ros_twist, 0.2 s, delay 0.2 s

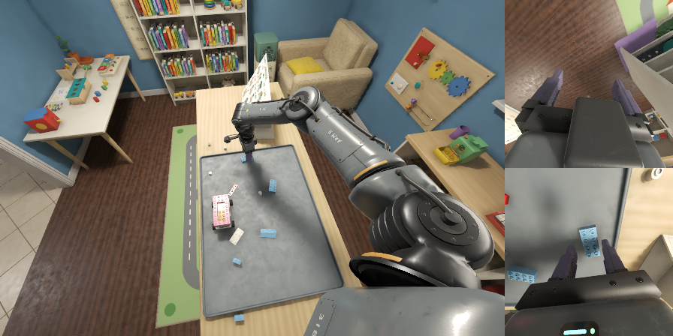R 548 -506 56, 0 0 -100, 82 -57 0, 47. L 207 611 97, 0 0 -100, 0 -100 0, 94. Base. Head -55 58. Camera 200 -57 826, 31 -44 -85, -82 -58 0

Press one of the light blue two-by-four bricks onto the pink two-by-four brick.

right_twist: {linear: {x: 0.002, y: -0.003, z: 0.000}, angular: {x: 0.02, y: 0.01, z: 0.00}}
right_gripper: {position: 0.047}
left_twist: {linear: {x: 0.000, y: 0.000, z: 0.000}, angular: {x: 0.00, y: 0.00, z: 0.00}}
left_gripper: {position: 0.094}
cmd_vel: {linear: {x: 0.000, y: 0.000}, angular: {z: 0.00}}
head: {pan: 0.00, tilt: 0.00}
